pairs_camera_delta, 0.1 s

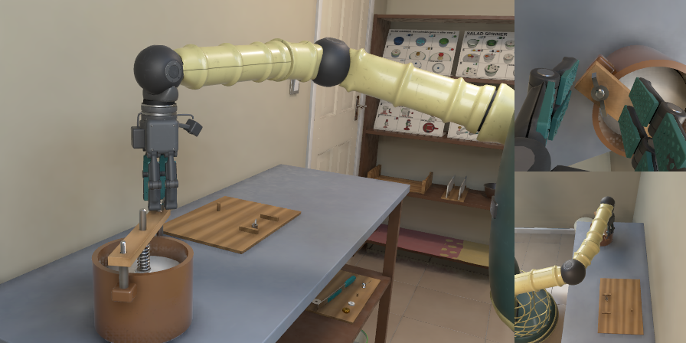R -183 45 936, -4 97 24, 35 24 -91, 52. Base. Camera 484, 4 -97 -24

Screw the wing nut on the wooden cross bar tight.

position x=+0 y=+0 z=+0 rotation rx=+0.0 ry=+0.9 rz=+0.2 | base forward=+0 left=+0 turn_left=+0.0
